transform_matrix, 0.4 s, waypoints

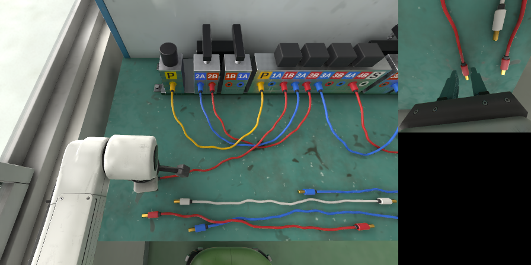R 569 335 40, -2 13 -99, -99 -14 0, 30. Base. Head 0 67. Camera 500 195 542, 39 0 -92, 0 -100 0
matrix: 0.134 -0.991 -0.019 0.569 -0.982 -0.136 0.135 0.335 -0.136 0.000 -0.991 0.040; gripper: 0.030
base: 0.000 0.000 0.000
head: -0.001 1.171

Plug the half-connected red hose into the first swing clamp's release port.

matrix: 0.139 -0.990 -0.020 0.567 -0.981 -0.141 0.137 0.333 -0.138 0.000 -0.990 0.016
